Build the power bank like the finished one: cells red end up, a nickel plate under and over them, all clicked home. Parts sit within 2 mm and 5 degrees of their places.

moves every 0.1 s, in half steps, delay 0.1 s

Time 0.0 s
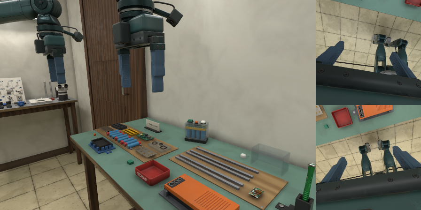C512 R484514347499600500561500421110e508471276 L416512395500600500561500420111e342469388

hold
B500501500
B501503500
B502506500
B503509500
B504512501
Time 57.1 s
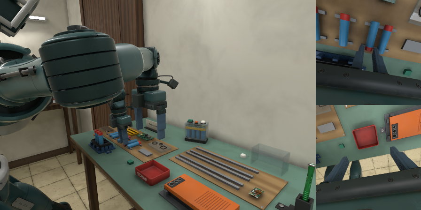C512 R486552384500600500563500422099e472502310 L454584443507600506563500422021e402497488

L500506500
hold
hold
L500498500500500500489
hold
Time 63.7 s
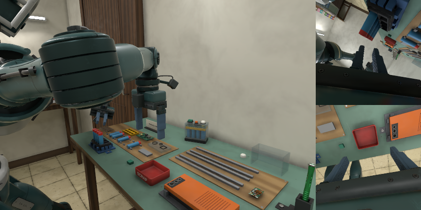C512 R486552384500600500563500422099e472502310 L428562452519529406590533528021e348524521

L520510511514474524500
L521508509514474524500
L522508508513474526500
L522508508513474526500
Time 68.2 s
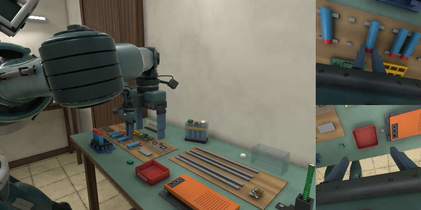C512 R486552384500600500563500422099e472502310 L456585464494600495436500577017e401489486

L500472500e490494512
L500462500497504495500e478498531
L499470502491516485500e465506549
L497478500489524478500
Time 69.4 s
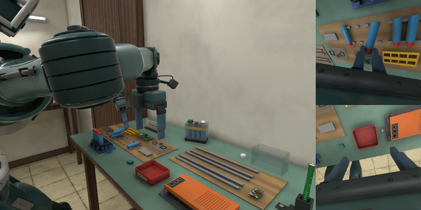C512 R486552384500600500563501422099e472502310 L454572462525592470481535592017e381490508

L489490491486526476500
L488492490486526476500
L488492490486526476500
L488492490487526474500
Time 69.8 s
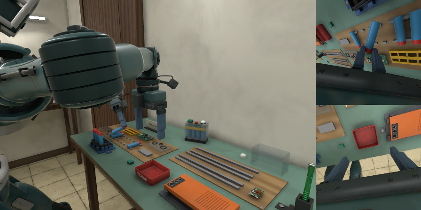C512 R486552384500600500563501422099e472502310 L451570460534583455506546589017e371498515

L486494489487526474500
L486494489486526476500
L486494489486528476500
L488494490486528476500
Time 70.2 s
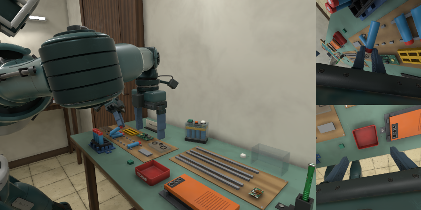C512 R486552384500600500563500422099e472502310 L449568457538571440532551580017e363508519

L489494488487526474500
L487494487487526474500
L486494489486526476500
L487494487486528476500
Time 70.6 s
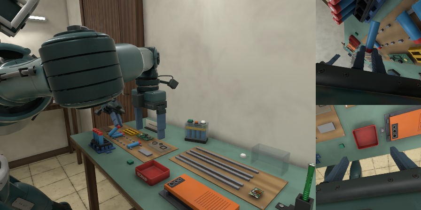C512 R486552384500600500563500422099e472502310 L446567455536557426556550566017e357520520

L487494487487528474500
L487494487487526474500
L487492487484526475500
L487492487484528475500
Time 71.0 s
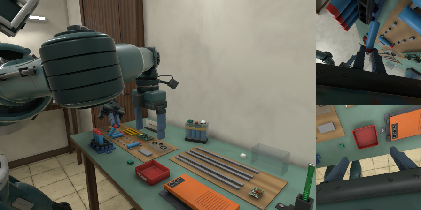C512 R486552384500600500563500422099e472502310 L443565452530543415576544548017e355530519

L487494487486528476500
L487494487486526476500
L487494487486526476500
L487494487487526474500
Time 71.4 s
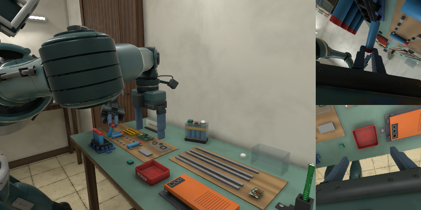C512 R486552384500600500563500422099e472502310 L440563449517527405592531525017e358539514

L487492487487526474500
L487492487486526476500
L487492487486528476500
L488492486486528476500
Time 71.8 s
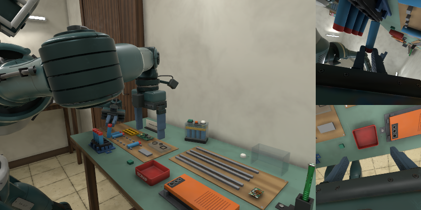C512 R486552384500600500563500422099e472502310 L438562447504516401598516506017e361543512

L487492487487526474500
L490496490489520481500
L494498495495510491500
L498498499
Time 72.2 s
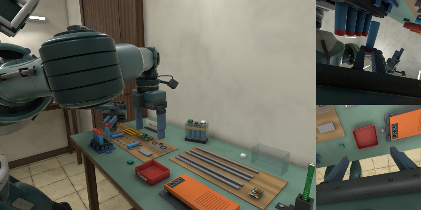C512 R486552384500600500563500422099e472502310 L436561445489508401599500489017e368546507

hold
hold
L499504482
L496508466e503504497
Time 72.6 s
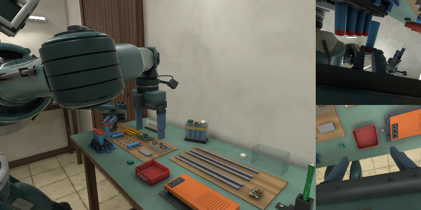C512 R486552384500600500563500422099e472502310 L436561445489509401599500489017e368546507

L497510469
L498508486
L498512496
L498516499
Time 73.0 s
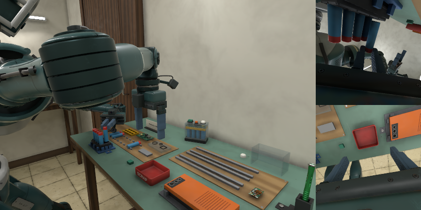C512 R486552384500600500563500422099e472502310 L435563440489509401599500489017e368547506

L500520500
L500518500
L500512500
L500506500
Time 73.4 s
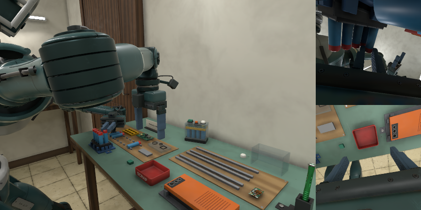C512 R486552384500600500563500422099e472502310 L435566440489509401599500489017e368549505

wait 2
L500500500
hold
L500500500500500500510
L500500500500500500504
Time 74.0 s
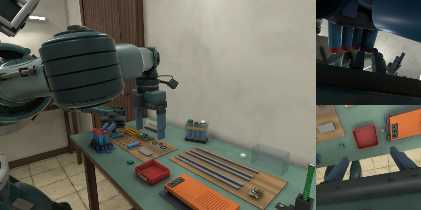C512 R486552384500600500563500422099e472502310 L435567440489509401599500489017e368549505

L500498500
L500480500
L502464501502498501500
L501464506505490509500
